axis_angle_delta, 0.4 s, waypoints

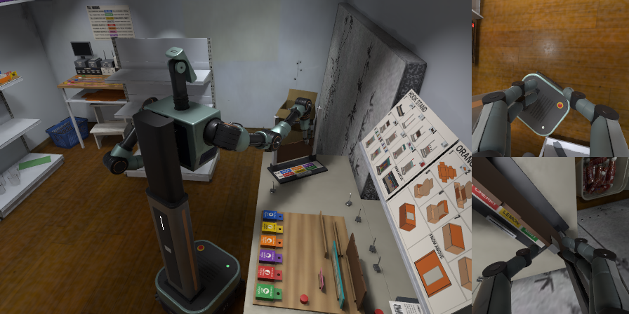R 704 -301 975, 17 -11 -98, 92 36 12, 36, tips 0 -27 145, 12 26 147, -12 27 147. L 53 293 741, -34 14 -93, 82 52 -22, 39, tips 0 29 146, 12 -28 146, -12 -28 147. Base. Camera -754 -963 1878, 64 53 -55, 62 -78 -3

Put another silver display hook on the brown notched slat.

right position: 0.0 0.0 3.3; rotation: -0.31 -0.41 -0.86 0.1; gripper: 3.6; thumb: 0.0 -0.1 0.0; index: 0.0 0.0 0.0; middle: 0.0 -0.3 0.0
left position: 0.0 0.0 0.0; rotation: 0.00 -1.00 0.02 0.1; gripper: 3.9; thumb: 0.0 0.0 0.0; index: 0.0 0.0 0.0; middle: 0.0 0.0 0.0
base: -0.1 0.0 0.0
